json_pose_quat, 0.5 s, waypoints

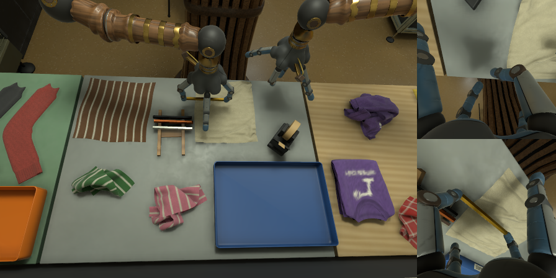R 419 -83 57, 0 0 -100, 0 100 0, 144, tips 0 -83 179, 124 0 174, 0 81 179, -129 0 171. L 348 194 105, 0 0 -100, 76 -65 0, 32, tips 0 26 179, 146 0 157, 0 -26 179, -146 0 157. Base. Camera 890 -125 800, -37 7 -93, 1 100 7
{"right": {"position": [0.419, -0.083, 0.057], "rotation": [0.002, -0.001, 1.000, 0.001], "gripper": 0.144, "thumb": [0.000, -0.083, 0.179], "index": [0.124, 0.000, 0.174], "middle": [0.000, 0.081, 0.179], "ring": [-0.129, 0.000, 0.171]}, "left": {"position": [0.348, 0.194, 0.105], "rotation": [0.001, -0.908, -0.419, 0.000], "gripper": 0.032, "thumb": [0.000, 0.026, 0.179], "index": [0.146, 0.000, 0.157], "middle": [0.000, -0.026, 0.179], "ring": [-0.146, 0.000, 0.157]}, "base": [0.000, 0.000, 0.000]}

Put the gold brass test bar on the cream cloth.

{"right": {"position": [0.398, -0.025, 0.053], "rotation": [0.000, 0.006, 1.000, 0.001], "gripper": 0.129, "thumb": [0.000, -0.069, 0.179], "index": [0.129, 0.000, 0.171], "middle": [0.000, 0.062, 0.178]}, "left": {"rotation": [0.001, -0.909, -0.416, 0.000], "middle": [0.000, -0.025, 0.179]}, "base": [0.000, -0.001, 0.000]}
